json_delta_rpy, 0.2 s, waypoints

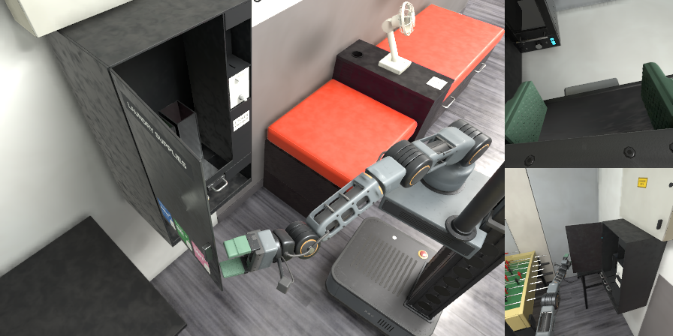R 359 757 1152, 51 85 14, -12 -10 99, 94. Camera 98 999 1898, 40 -50 -77, -78 -62 0

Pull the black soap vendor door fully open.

{"arm": {"position": {"x": 1.0, "y": 8.2, "z": -0.6}, "rotation": {"roll": 1.2, "pitch": -1.3, "yaw": 1.5}}}
